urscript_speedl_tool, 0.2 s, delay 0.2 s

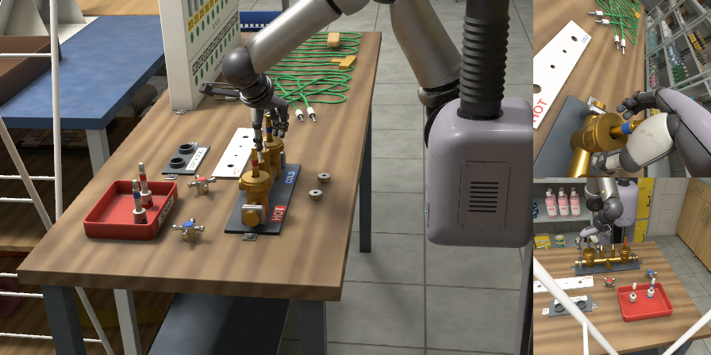R -29 604 1393, 0 100 0, 52 0 85, 58, tips 13 4 104, 20 74 105, 5 75 105, -9 34 52. Base. Camera 1495, -3 44 90, 100 6 0

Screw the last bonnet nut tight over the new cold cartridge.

speedl(in_tool([-0.002, -0.001, 0.004, 0.00, -0.01, -1.05]), a=5)
rq_move(71)
set_thumb([0.000, 0.000, 0.000])
set_index([0.000, 0.000, 0.000])
set_middle([0.000, 0.000, 0.000])
set_ring([0.000, 0.000, 0.000])
set_base([0.000, 0.000, 0.00])
